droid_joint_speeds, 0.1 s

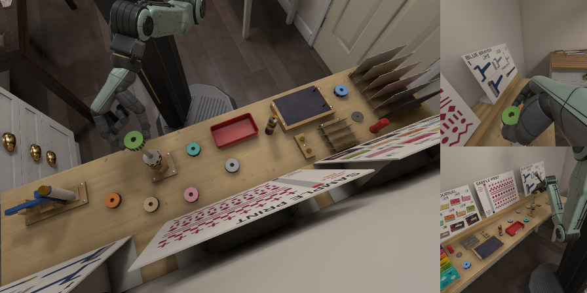R joints 93 -7 134 -5 -73 63, 80 -497 252, 44 -54 -72, -78 -63 0, 28, tips 20 23 149, 19 86 150, 8 54 76, -14 51 67. Torso joints 702. Base. Camera 359 -653 740, -12 34 -93, 97 22 -4

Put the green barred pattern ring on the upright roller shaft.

[0.01, -0.11, -0.10, 0.00, 0.21, 0.01, 0.89, 0.000, 0.000, 0.000, 0.000, 0.000, 0.000, 0.000, 0.000, 0.000, 0.000, 0.000, 0.000, 0.000, 0.000, 0.000, 0.00]
